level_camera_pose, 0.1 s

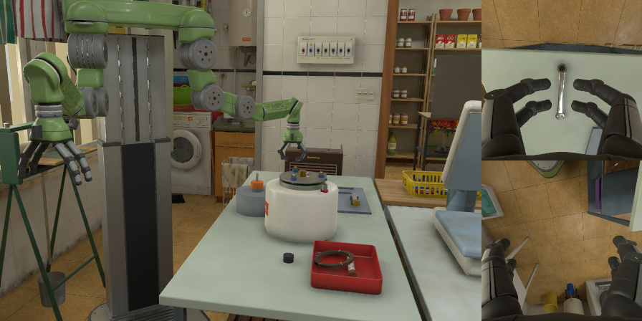R -453 274 1036, 0 100 0, 94 0 -34, 126, tips 19 -85 140, 18 85 140, -18 85 140, -18 -85 140. L 245 437 1993, 0 100 -4, 98 -1 -18, 30, tips 19 23 130, 18 -23 131, -18 -23 131, -18 23 130. Base. Camera 503, 0 21 98, 100 -1 0
R387569509500600500594500466126t500500500i500500500m500500500r500500500 L561609748500600496598499482030t500500500i500500500m500500500r500500500 B500500500

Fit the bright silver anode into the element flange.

Rr500500501 L561609748500600496598499482032t500502502i500498502m500498502r500502502
